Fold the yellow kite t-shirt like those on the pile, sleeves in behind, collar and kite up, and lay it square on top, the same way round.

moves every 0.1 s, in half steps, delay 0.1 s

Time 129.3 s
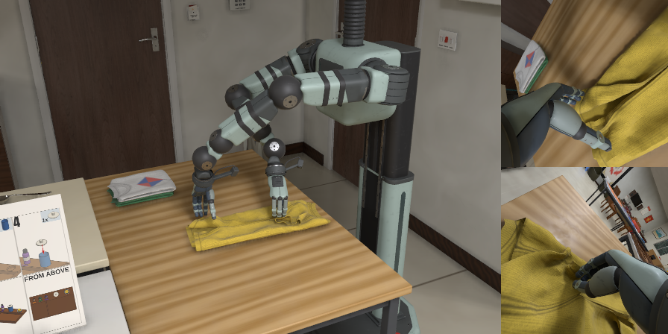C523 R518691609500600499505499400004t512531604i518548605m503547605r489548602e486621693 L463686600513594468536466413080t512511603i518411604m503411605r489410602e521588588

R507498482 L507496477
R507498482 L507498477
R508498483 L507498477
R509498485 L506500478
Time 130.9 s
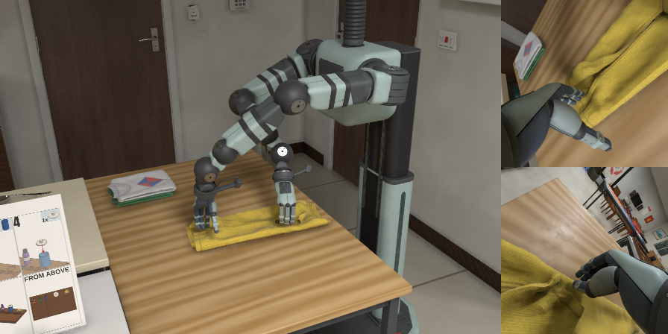C523 R523690596500600500505500400004t512531604i518548605m503547605r489548602e490622680 L466686581513594469536466413080t512511603i518411604m503411605r489410602e524589579

R502496495 L504496494
L504496498
hold
hold
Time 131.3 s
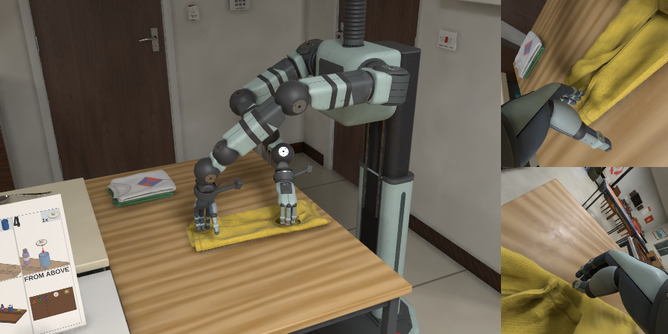C523 R523689595500600500504500400004t512531604i518548605m503547605r489548602e490622679 L466686579513594469536466413080t512511603i518411604m503411605r489410602e524589578

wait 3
R502498504 L502498504
R502498506
L502498504
hold
hold
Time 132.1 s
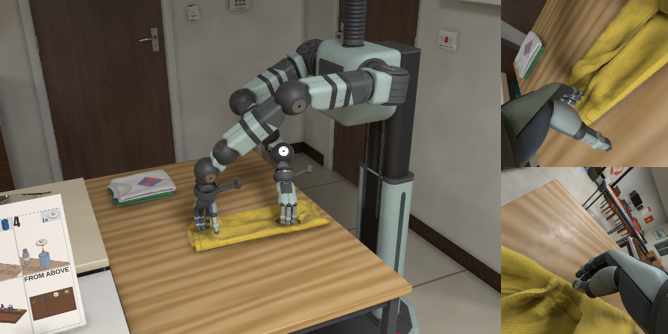C523 R524689595500600499505499400004t512531604i518548605m503547605r489548602e490622679 L466685579513594468536466413080t512511603i518411604m503411605r489410602e524589578

R497486508 L510486498503498501500t500493501i500502500m500502500r500501500
R493470514502500499500 L520474491506494504500t500490501i500505501m500506500r500505500
R484458524e482480523 L535464480511486506500t500488501i500508501m500509500r500508500e529454446
R478460536 L549464477515482509500t500488500i500509500m500511500r500510500
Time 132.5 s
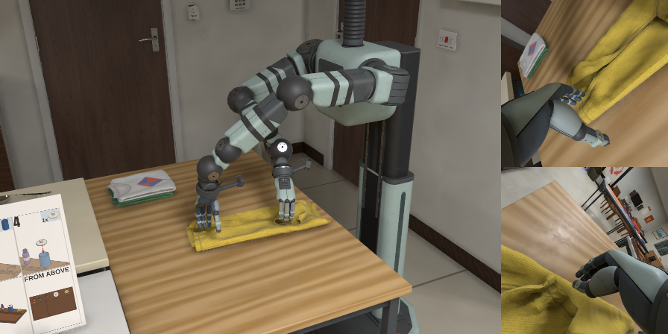C523 R522685597500600500505500400004t512531604i518548605m503547605r489548602e489620680 L468682578513595472540469414077t512504604i518414605m503414605r489413602e525585576

R465470544497498499500 L560472472515478509500t500489500i500511500m500511500r500511500
R453482547 L568482470512476508500t500488500i500511500m500511500r500511500
R443490549496498500500 L568490470512478508500t500488500i500511500m500511500r500511500
R438492549494498501500e487492575 L567492473509478507500t500493500i500511500m500511500r500511500
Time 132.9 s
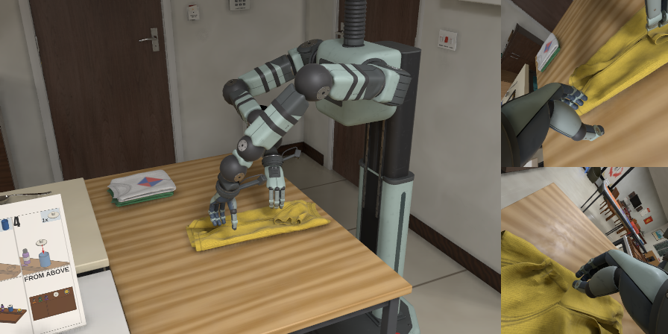C523 R514680605500600499506499400004t512531604i518548605m503547605r489548602e484616690 L481677572511598483555480419050t512490604i518427605m503427605r489427602e535574562

R437494545493498499500e493496573 L565496478509478507500t500495500i500510500m500510500r500511500
R437496541493496499500e496494565 L563496484507478506500t500497500i500505500m500505500r500505500
R434498539493496499500e498492560 L565498489507476506500i500504500m500504500r500504500
R433498536491496500500 L564498496507476506500t500497500m500501500
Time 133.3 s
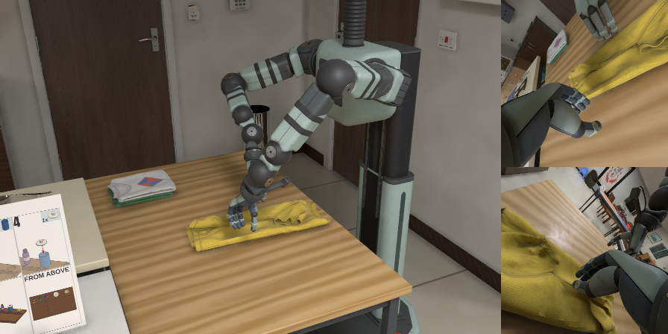C523 R501679614501600494508494401004t512531604i518548605m503547605r489548602e482614705 L494676568508599491568488428033t512484604i518438605m503438605r489437602e547570551

R431500532491498500500 L563500503507476506500t501488498i500507499m500504499
R429504527491496500500 L560502507505476507500t500499500i500501500m500501500
R429508522491496500500 L559504509505476507500
R428510520491496500500 L560504513505476507500e554510470
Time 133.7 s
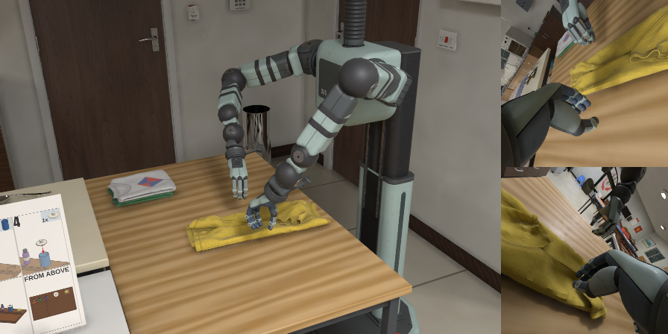C523 R488679619502599488510488401004t512531604i518548605m503547605r489548602e482612715 L504676568505600496579494439023t513477604i518442605m503440605r489439602e559568544

R429514518491496500500 L562506517503474507500
R437518515491496500500e504512498 L563506519502472506500
R451524508489498500500 L562508523501470502500
R467530504489498500500 L559508526500470500500
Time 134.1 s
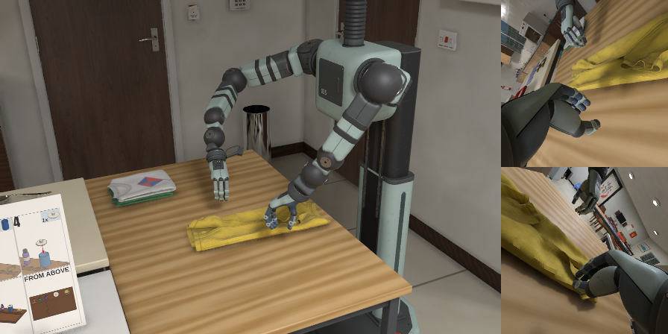C523 R472683623503598481513481403004t512531604i518548605m503547605r489548602e483612717 L518678571501600499591499458029t512481604i518440605m503440605r489439602e571570538

R478534501491500500500 L553508527500474500500
R489536500493500499500 L543508525500478500500
R496528500 L530508520500484500500
R498522501497500499500 L521506513500488500500
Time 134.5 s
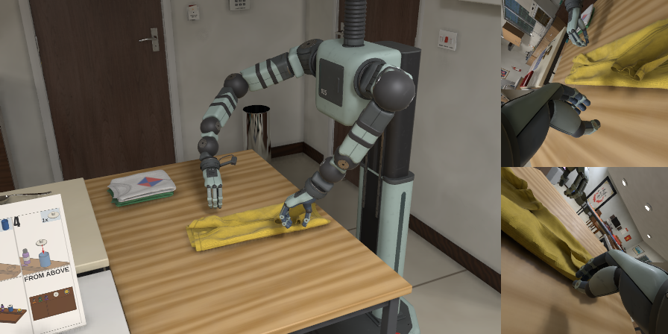C523 R468690623504597475513475404004t512531604i518548605m503547605r489548602e484617715 L528679576501600499597499475029t512481604i518440605m503440605r489439602e577574535

R500510500498500501500 L510502509
hold
hold
hold
R505498496
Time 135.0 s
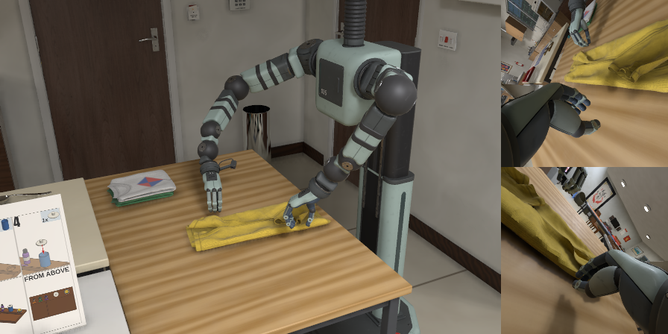C523 R468692622504597475513474404004t512531604i518548605m503547605r489548602e485618714 L530680577501600499598499479029t512481604i518440605m503440605r489439602e578576534

R508500488
R509502476
R511502469
R511500465
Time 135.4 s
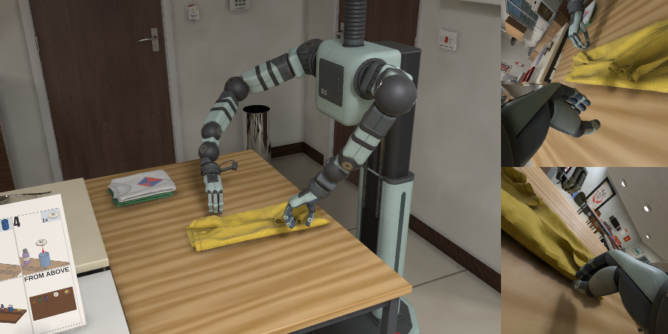C523 R469693619504597475513474404004t512531604i518548605m503547605r489548602e485619712 L530680577501600499598499478029t512481604i518440605m503440605r489439602e578576534

R509500466500502500500
R507498466
R505498465500502500500
R502496464503504501500e504506463
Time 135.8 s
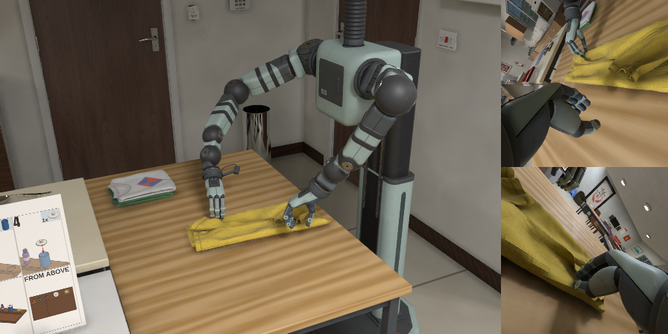C523 R470693611504597475512474404004t512531604i518548605m503547605r489548602e485620705 L530680577501600499598499478029t512481604i518440605m503440605r489439602e578576534

R498494466504504500500e505508461
R498492466504504500500e502500460
R498492466504504500500
R497492464505506502500
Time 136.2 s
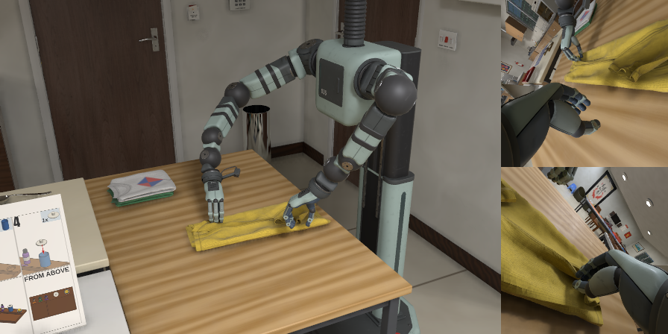C523 R470692604503597478510477403004t512531604i518548605m503547605r489548602e485621698 L530680577501600499598499478029t512481604i518440605m503440605r489439602e578576534

R498490466505506502500
R498488466507506501500
R498488466507508501500 L501498502
R500488465504510500500
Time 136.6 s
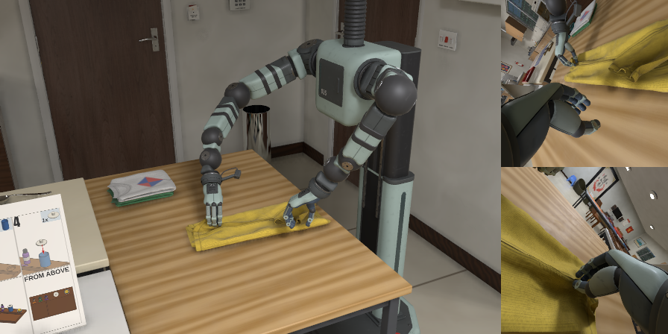C523 R469690596501598482506482402004t512531604i518548605m503547605r489548602e486619690 L530680577501600499598499478029t512481604i518440605m503440605r489439602e578576534

R501490467504510500500
R501490471504510500500
R501490478503508501500
R502492484503508501500
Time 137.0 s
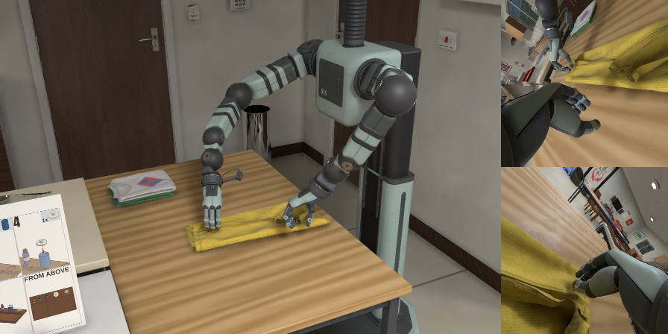C523 R469689590500599485500485401004t512531604i518548605m503547605r489548602e487617682 L530680577501600500598499478029t512481604i518440605m503440605r489439602e578576534

R502494488
hold
hold
hold
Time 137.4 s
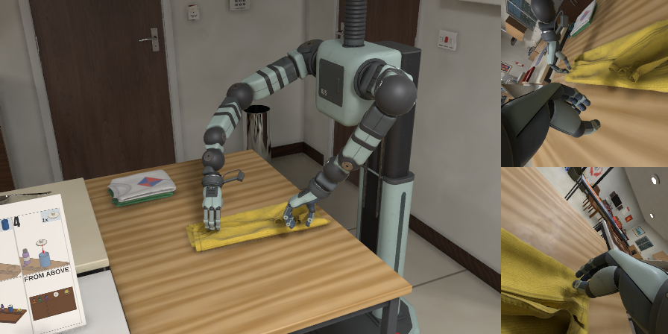C523 R469688587499599486496486401004t512531604i518548605m503547605r489548602e488616679 L530680577501600499598499478029t512481604i518440605m503440605r489439602e578576534

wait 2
R502492510
R501484517497498499500
R499476529496494500500
R499476538494492501500e486500543
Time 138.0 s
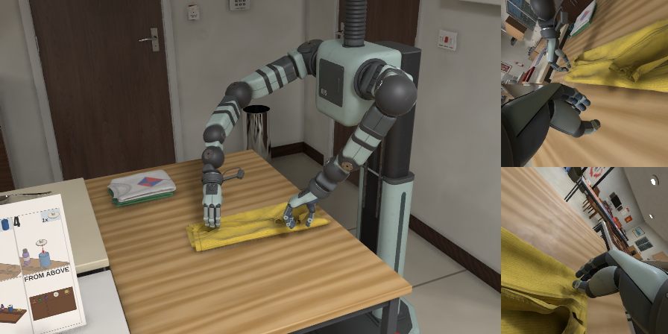C523 R469687588500599486497486401004t512531604i518548605m503547605r489548602e487616681 L530680577501600500598499478029t512481604i518440605m503440605r489439602e578576534

R495482544494494501500
R489492546493496499500
R488498547493496499500
R488500547493496499500
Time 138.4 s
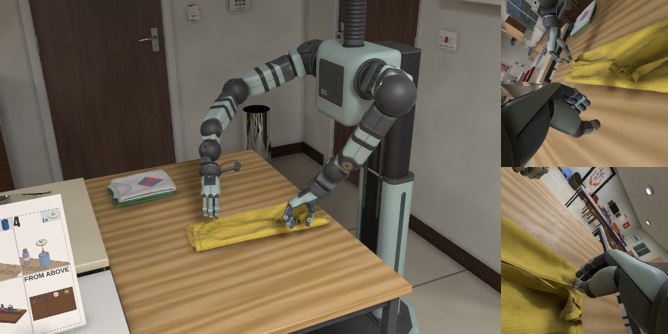C523 R467683597500598481501481402004t512531604i518548605m503547605r489548602e484615691 L530680577501600500598499478029t512481604i518440605m503440605r489439602e578576534

R486500548494496501500
R485500546494496501500
R485502546496498500500
R483504542496500500500
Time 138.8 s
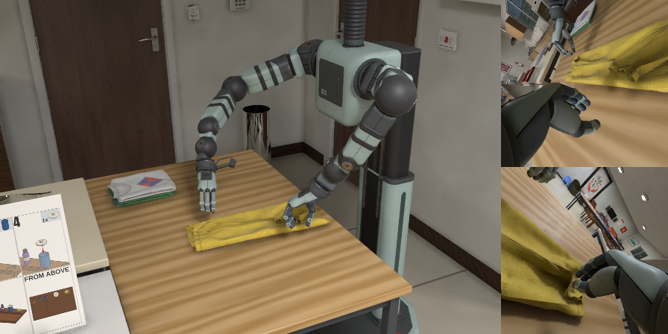C523 R464684606501597477504477403004t512531604i518548605m503547605r489548602e483616700 L530680577501600500598499478029t512481604i518440605m503440605r489439602e578576534

R480514539496500500500
R480524530
R484534518e509522492
R487538506
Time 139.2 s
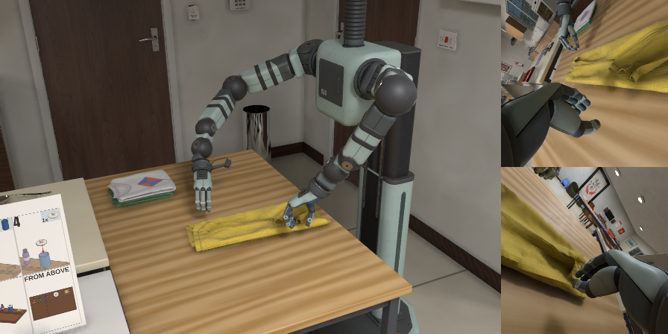C523 R460687613501597474504474403004t512531604i518548605m503547605r489548602e483616706 L530680577501600499598499478029t512481604i518440605m503440605r489439602e578576534

R493534490
R499526477498500501500
R505514465498502501500
R504504459500504500500
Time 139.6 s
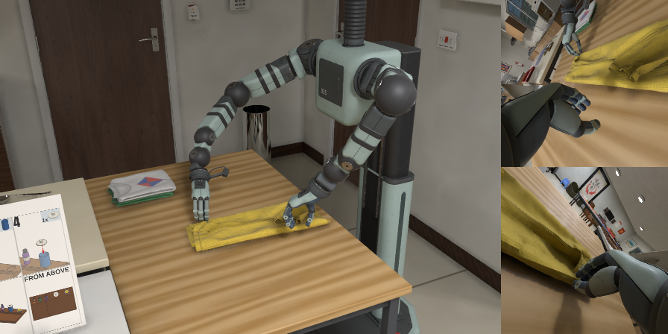C523 R458694610501597474504474404004t512531604i518548605m503547605r489548602e485621700 L530680577501600499598499478029t512481604i518440605m503440605r489439602e578576534

R505496456500506500500
R505496456500506500500
R505492456500508500500
R503488457503508501500
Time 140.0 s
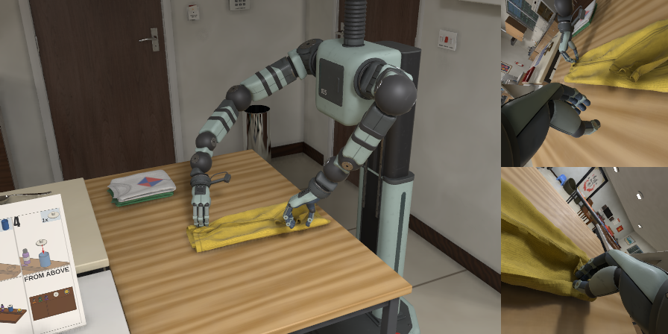C523 R459694601501597474500474403004t512531604i518548605m503547605r489548602e487622692 L530680577501600499598499478029t512481604i518440605m503440605r489439602e578576534

R504484459503508501500
R506486458503508501500
R505486456503510501500
R505488456504510500500
